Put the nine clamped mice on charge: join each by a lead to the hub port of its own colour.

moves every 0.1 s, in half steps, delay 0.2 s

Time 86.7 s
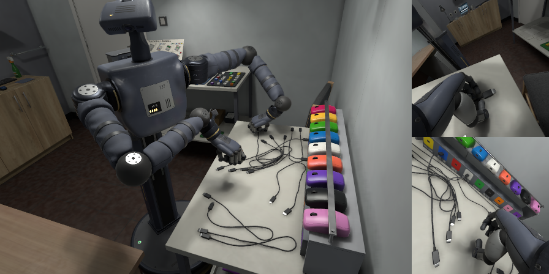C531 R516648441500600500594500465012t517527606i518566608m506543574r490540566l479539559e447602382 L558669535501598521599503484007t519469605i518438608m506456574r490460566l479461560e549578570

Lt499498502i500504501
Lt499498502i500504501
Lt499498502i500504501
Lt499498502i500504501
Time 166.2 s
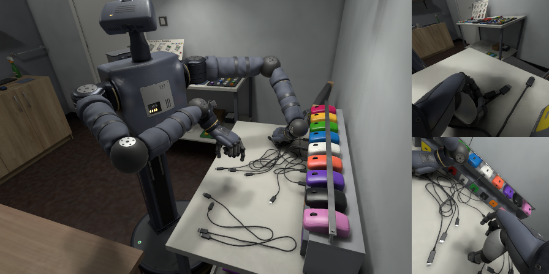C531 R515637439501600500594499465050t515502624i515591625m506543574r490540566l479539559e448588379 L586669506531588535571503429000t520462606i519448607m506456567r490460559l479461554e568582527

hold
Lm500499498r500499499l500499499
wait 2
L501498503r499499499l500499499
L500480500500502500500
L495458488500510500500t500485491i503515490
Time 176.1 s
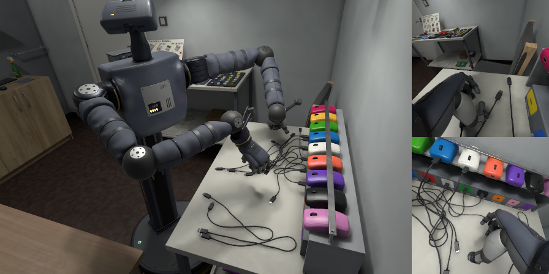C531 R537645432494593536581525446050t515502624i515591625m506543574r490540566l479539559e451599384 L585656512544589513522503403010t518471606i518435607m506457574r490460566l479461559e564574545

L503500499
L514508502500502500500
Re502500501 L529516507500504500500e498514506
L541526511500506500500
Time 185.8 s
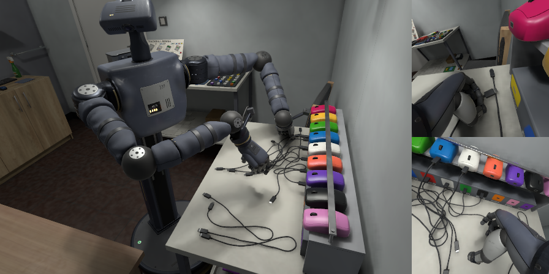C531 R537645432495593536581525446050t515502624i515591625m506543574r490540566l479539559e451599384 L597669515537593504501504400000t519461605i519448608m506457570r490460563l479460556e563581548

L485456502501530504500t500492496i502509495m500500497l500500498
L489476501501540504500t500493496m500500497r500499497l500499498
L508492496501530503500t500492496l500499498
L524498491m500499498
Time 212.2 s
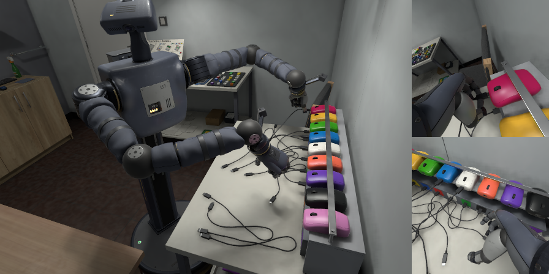C531 R549637420492587548592525471050t515502624i515591625m506543574r490540566l479539559e452598384 L608635515523597488478493403001t517465606i519444608m507455563r490456556l478458551e554576565

L505500497
L508500496
hold
L508498496
L509500497
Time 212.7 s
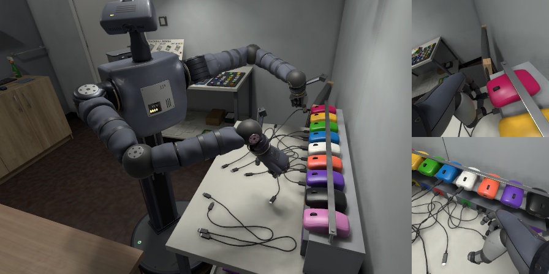C531 R549637420492587548592525471050t515502624i515591625m506543574r490540566l479539559e452598384 L609635515523597488478493403001t516465605i519444608m507455563r490456556l478458551e554576564

L510500495
hold
hold
L508500494504498501500
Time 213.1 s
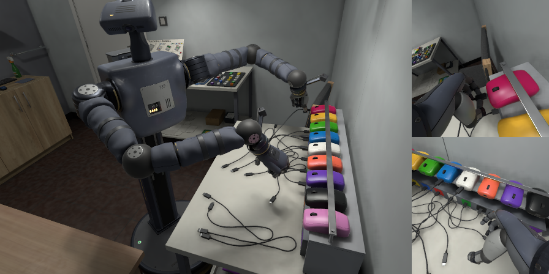C531 R549637420492587548592525471050t515502624i515591625m506543574r490540566l479539559e452598384 L609635514523597488478493403001t515465605i519444608m507455563r490456556l478458551e554576564

L511500493504494501500
L510500495496498499500
L507502498493506496500
L504500499499508497500
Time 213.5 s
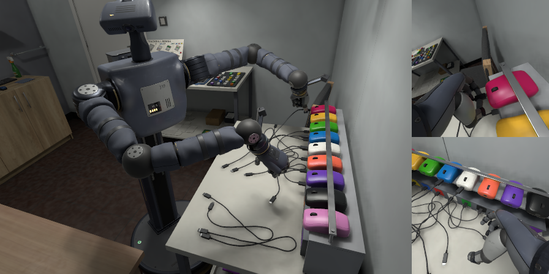C531 R549637420492587548592525471050t515502624i515591625m506543574r490540566l479539559e452598384 L610635514523597490480495402001t515465605i519444608m507455563r490456556l478458551e556575562

L506498500506506502500
L508500496505500506500
L506500494500494506500
Lt506483491
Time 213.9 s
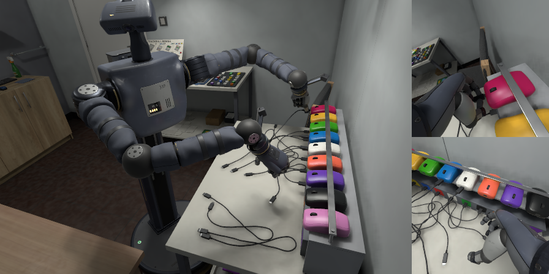C531 R548637420492587548592525471050t515502624i515591625m506543574r490540566l479539559e452598384 L611635514524596488476494403001t515465605i519444608m507455563r490456556l478458551e555575563

hold
L505500497500500500500
hold
Lt504487493i503513492
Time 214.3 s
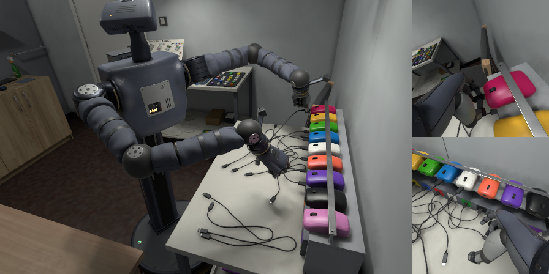C531 R549637420492587548592525471050t515502624i515591625m506543574r490540566l479539559e452598384 L611635514521597489479494402001t516465605i519444608m507455563r490456556l478458551e556575562

L503500499t501495498i501505498
L500500500t500501500i500499500
L500500500t500502501i500498500
Lt500503500i500498500
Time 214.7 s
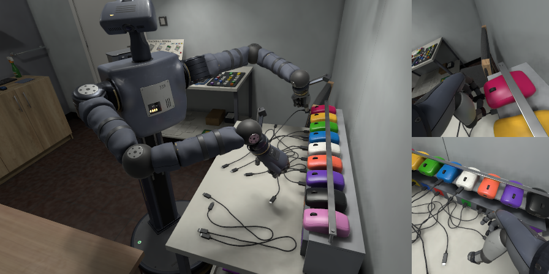C531 R549637420492587548592525471050t515502624i515591625m506543574r490540566l479539559e452598384 L611635514522597489479494402001t516465606i518443608m507455563r490456556l478458551e556575562

Lt500504499i499497499
L497500501t501505500i499494499m500501505r500502504l500502503
L491500503505506504500t502504500i500496499m500501506l500501503
L486500506512510508500t502500500i500498500m500500506r500502507l501502506
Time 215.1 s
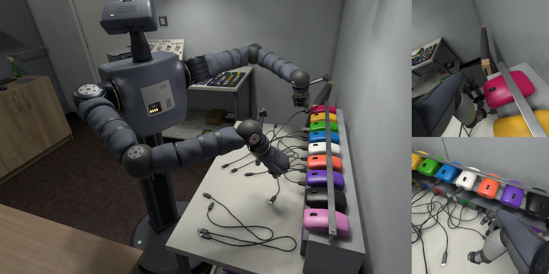C531 R549638419492587548592525471050t515502624i515591625m506543574r490540566l479539559e452598384 L611635514522597489479494402006t515469606i518440608m507455563r490456556l478458551e556575562

L481500507513512511500t501498500m500500506r500501504l500501503
L481502507513514511500m500501505r500500504l501502503
L481502509513514511500r500500502l501501503
L483500507513512511500r500500502
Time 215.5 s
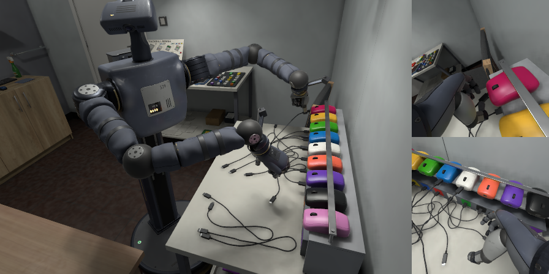C531 R549638420492587548592525471050t515502624i515591625m506543574r490540566l479539559e452598384 L608635515516599494473499404010t517471606i518436607m507456570r490459562l478460556e556575562

L490500505m500500501r500500502l500500502
hold
L500500500500500500500r500501501
hold
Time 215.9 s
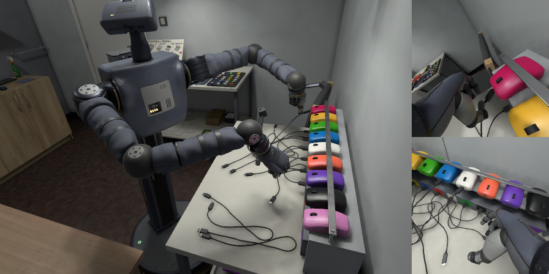C531 R549637420492587548592525471050t515502624i515591625m506543574r490540566l479539559e452598384 L604635517509600502465505406008t517470606i518436608m507457574r490459565l479461559e555575562

L500498500501500498500
L499500496499494489500
L500500494495488482500
L500500492495486477500
L500500492495486477500
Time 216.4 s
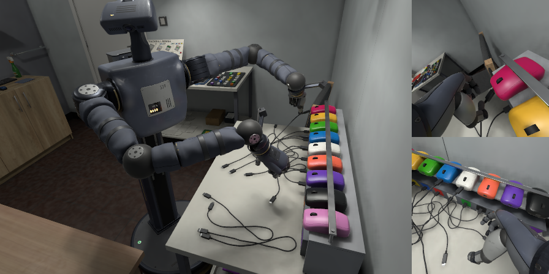C531 R549638420492587548592525471050t515502624i515591625m506543574r490540566l479539559e452598384 L605635516513599502467506406008t517470606i518436608m507457574r490460566l479461559e556575562

L499502491495486477500
L499502491495486477500
L499506496495488482500
L498512499495492488500
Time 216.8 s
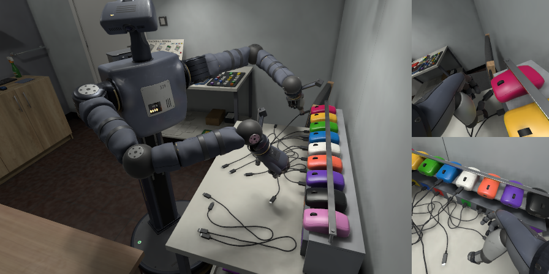C531 R549638420492587548592525471050t515502624i515591625m506543574r490540566l479539559e452598384 L605635515529596500478507403008t517470606i518436608m507457574r490460566l479461559e556575561

L498514499497494491500
L498512499497494491500
L498512499499494491500
L497512501499494491500
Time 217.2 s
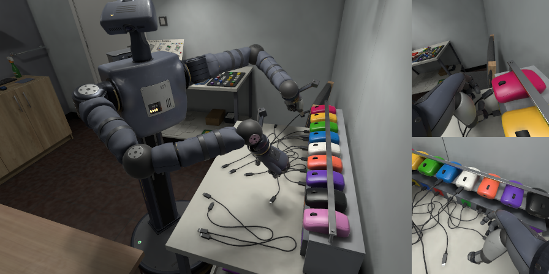C531 R549638420492587548592525471050t515502624i515591625m506543574r490540566l479539559e452598384 L606637514540592499486506401008t517470606i518436608m507457574r490460566l479461559e557575560

hold
L500502500
L500500500
hold
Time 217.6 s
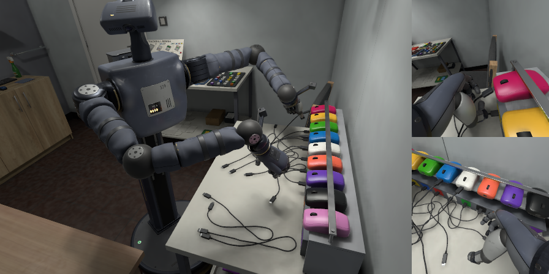C531 R549638420492587548592525471050t515502624i515591625m506543574r490540566l479539559e452598384 L605640514545589500490505401008t517470606i518436608m507457574r490460566l479461559e557575560

Lt500496500i500504500
L500500500501500498500t500495500i500505500
L502500501
Li500505500
L500500500i500505500
